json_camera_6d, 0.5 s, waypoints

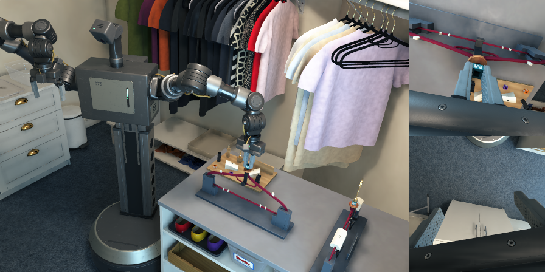R -658 -169 1517, -4 86 50, 98 12 -12, 110. L 186 122 1506, -4 86 51, -82 -32 48, 15. Base. Camera 1111, 4 -86 -51
{"right": {"position": [-0.658, -0.169, 1.517], "rotation": [0.168, -0.491, 0.855, 0.985, 0.121, -0.124], "gripper": 0.110}, "left": {"position": [0.186, 0.122, 1.506], "rotation": [-0.574, 0.396, -0.717, -0.818, -0.324, 0.476], "gripper": 0.015}, "base": [0.000, 0.000, 0.000]}

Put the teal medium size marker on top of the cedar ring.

{"right": {"position": [-0.658, -0.169, 1.517], "rotation": [0.168, -0.490, 0.855, 0.985, 0.121, -0.124], "gripper": 0.110}, "left": {"position": [0.186, 0.132, 1.512], "rotation": [-0.574, 0.395, -0.717, -0.818, -0.323, 0.476], "gripper": 0.000}, "base": [0.000, 0.000, 0.000]}
